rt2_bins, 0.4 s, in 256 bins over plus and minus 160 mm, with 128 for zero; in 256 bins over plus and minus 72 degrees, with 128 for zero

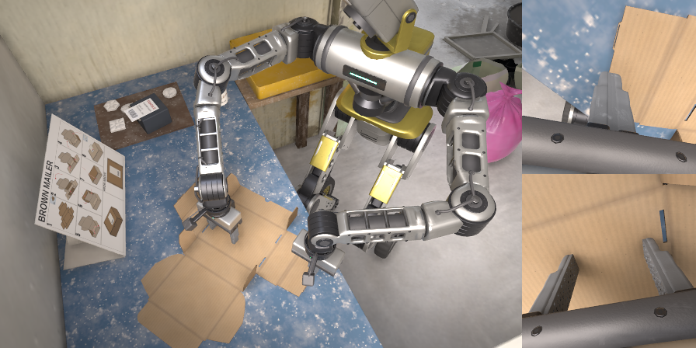R 546 -142 14, 1 0 -100, 0 -100 0, 67. L 506 121 41, 1 -4 -100, 5 -100 4, 0. Base. Camera 887 305 975, -46 -40 -79, -60 80 -5

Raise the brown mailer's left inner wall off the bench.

0 128 128 128 128 128 128 101 127 138 107 128 128 128 255 128 128 128
